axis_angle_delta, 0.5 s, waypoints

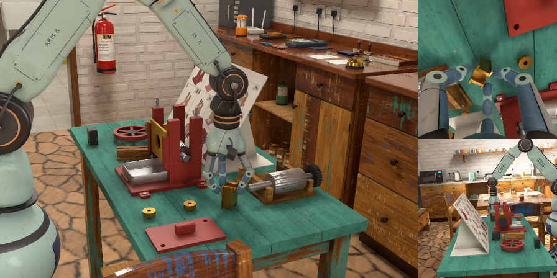R 428 -59 53, 0 0 -100, -68 73 0, 38, tips 0 -40 147, 18 10 147, -18 11 146. Base. Camera -23 -994 540, 38 86 -34, 92 -39 2

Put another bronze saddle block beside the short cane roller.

position: 0.0 0.0 -0.3; rotation: -0.18 -0.98 -0.01 0.1; gripper: 2.7; thumb: 0.0 0.5 0.0; index: -0.5 -0.3 0.0; middle: 0.4 -0.3 0.0
base: 0.0 0.0 0.0
